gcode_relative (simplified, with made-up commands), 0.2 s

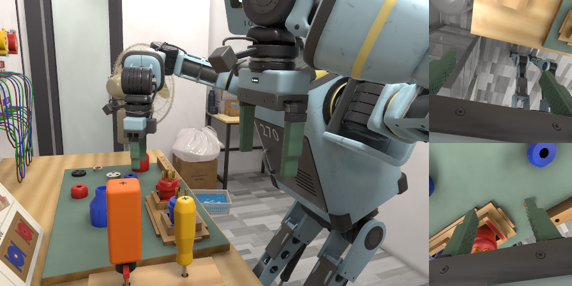R 480 -99 120, 0 0 -100, -38 -93 0, 62. L 360 333 256, -1 0 -100, 0 -100 0, 110. Base. Camera 593 705 383, -37 -90 -25, -93 37 5

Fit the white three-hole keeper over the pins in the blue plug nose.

T1 G91 G1 X18.3 Y-49.6 Z-12.5 A-0.2 B0.2 C-5.8 S61.8
